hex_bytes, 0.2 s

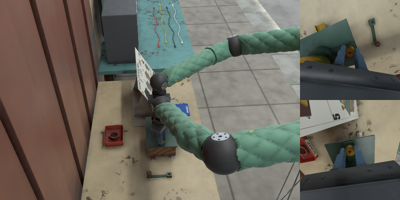R 17 1080 1188, 0 100 0, 100 0 7, 24. L 26 1081 1012, 0 100 0, -53 0 -85, 24. Camera 1220, -2 64 77, 100 3 0

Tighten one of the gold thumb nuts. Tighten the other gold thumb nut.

7FD7FF8068017FFBE2E348057FA8007F67EBBC9E34
